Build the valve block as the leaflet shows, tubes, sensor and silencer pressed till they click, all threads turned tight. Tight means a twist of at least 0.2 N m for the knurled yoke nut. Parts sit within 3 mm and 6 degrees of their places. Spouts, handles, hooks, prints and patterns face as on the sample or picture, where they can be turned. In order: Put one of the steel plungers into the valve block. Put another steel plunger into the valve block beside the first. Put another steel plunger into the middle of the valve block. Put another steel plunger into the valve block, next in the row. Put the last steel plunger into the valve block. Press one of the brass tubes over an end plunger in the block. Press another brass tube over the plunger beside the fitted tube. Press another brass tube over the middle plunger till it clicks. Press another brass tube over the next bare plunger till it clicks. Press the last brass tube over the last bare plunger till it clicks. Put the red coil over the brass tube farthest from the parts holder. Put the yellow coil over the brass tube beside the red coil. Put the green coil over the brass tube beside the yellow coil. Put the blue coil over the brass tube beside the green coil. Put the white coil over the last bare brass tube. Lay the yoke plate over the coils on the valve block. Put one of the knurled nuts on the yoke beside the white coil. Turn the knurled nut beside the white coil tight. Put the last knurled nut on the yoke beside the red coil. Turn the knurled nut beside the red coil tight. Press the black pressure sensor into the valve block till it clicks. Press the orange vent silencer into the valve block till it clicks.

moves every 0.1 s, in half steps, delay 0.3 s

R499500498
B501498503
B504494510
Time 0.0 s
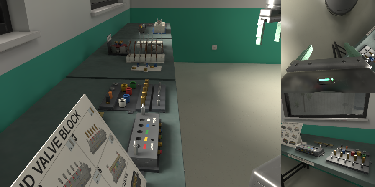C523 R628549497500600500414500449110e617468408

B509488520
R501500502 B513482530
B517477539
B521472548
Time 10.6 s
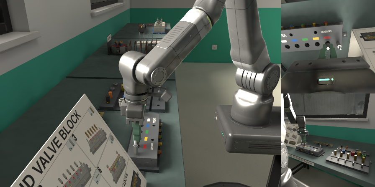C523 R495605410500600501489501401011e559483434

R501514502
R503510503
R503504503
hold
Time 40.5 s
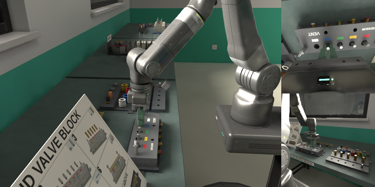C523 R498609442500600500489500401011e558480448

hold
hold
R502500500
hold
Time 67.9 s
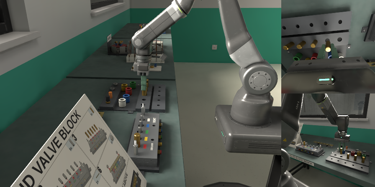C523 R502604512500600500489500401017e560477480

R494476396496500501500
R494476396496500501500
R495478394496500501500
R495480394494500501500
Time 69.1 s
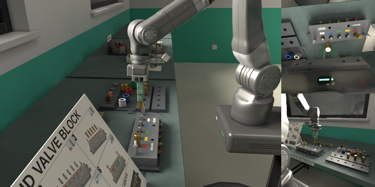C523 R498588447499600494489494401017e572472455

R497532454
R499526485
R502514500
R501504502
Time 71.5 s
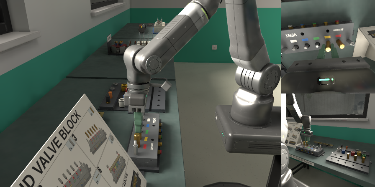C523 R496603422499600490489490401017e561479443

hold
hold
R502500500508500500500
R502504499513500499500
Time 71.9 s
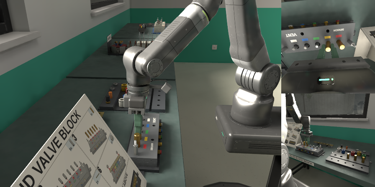C523 R496604421499600494489494401017e561480441

R502510499509500498500
R502512500
R501520502
R501528502
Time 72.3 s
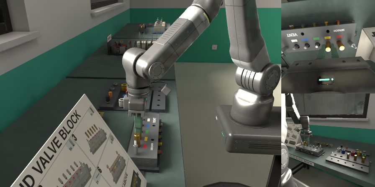C523 R496605421500600500489499401017e560481440

hold
hold
R501514502
R501504502
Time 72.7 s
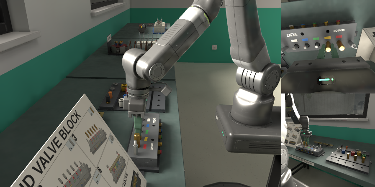C523 R496605421499600500489500401017e559481439

R501498502
R501496502
R501494502
hold
hold
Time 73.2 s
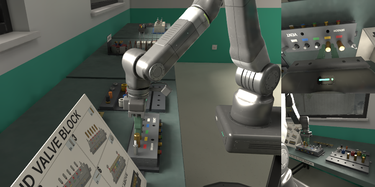C523 R496605421500600500489500401017e560481439

R501494502500500500514
hold
hold
hold
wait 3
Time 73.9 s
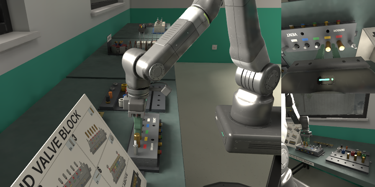C523 R496605421499600500489500401031e560481439

hold
R502486500
R502470500
R503446505
R503430513
R507444549
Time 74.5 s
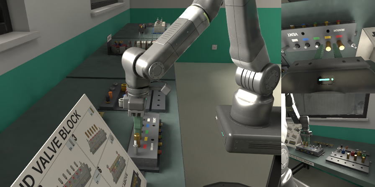C523 R496604421500600500489500401031e561480440

R508472586
R508494605
R510508605
R510512605
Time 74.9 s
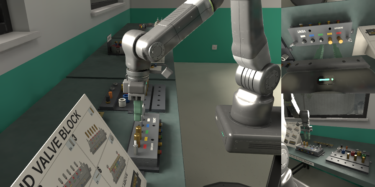C523 R496592423499600500489500401031e567476446

R510512605
R508512605
R508512605
R510512605
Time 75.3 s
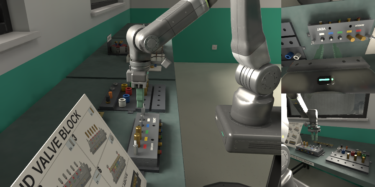C523 R498592449500600499489499401031e569473455

R510512605
R508512605
R508512605
R508512605
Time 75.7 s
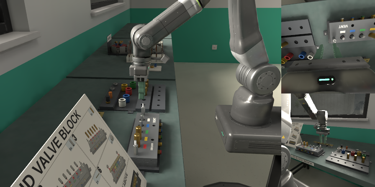C523 R500595472500600499489499401031e568473463

R510512605
R510512605
R508514603
R506514594
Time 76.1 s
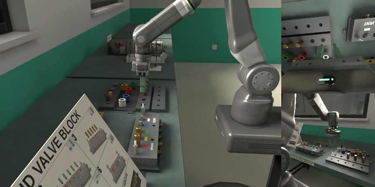C523 R502598495500600499489499401031e564475473

R507516580
R505516555
R503516530
R502508511
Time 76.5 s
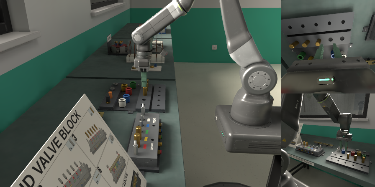C523 R503601518500600499489499401031e560478483

hold
R502498499
R502498499
hold
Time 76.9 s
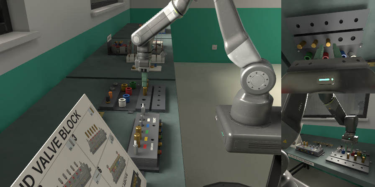C523 R504605526500600499489499401031e557480488

hold
R503498497
R501498494
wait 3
R502506500
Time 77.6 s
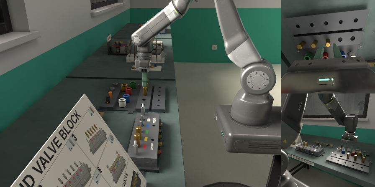C523 R504604526500600500489499401031e557480488

R502514500
R502526500
R502532499
R502526499
R500518498502500500469
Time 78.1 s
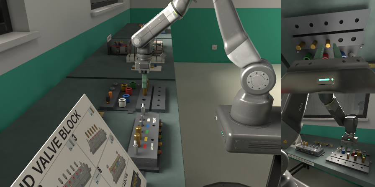C523 R504607526500600499489499401031e556481488

R502508499
R502502499500500500500
hold
hold
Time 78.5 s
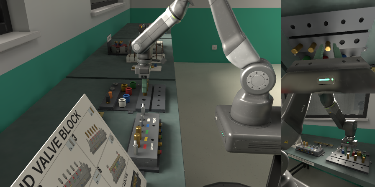C523 R504612526500600500489500401028e553483489

hold
R502488499
R502470499
R501442496
R499422485
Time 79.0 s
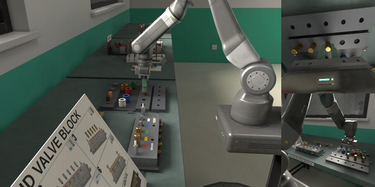C523 R504612526500600500489500401017e552483489

R498430450498500500500
R496450415
R494468396498500500500
R495476392496500501500
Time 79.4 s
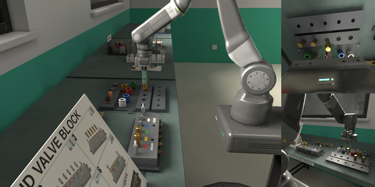C523 R504599523500600500489500401017e559479486

R495480392494500501500
R493480391
R493482391496500501500
R495482392496500501500
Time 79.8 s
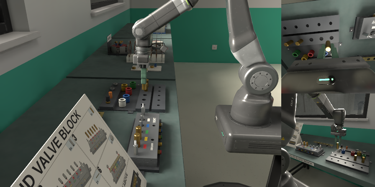C523 R502592501500600498489498401017e567474476

R493482391496500501500
R493484391496500501500
R493492391494500501500
R494500389
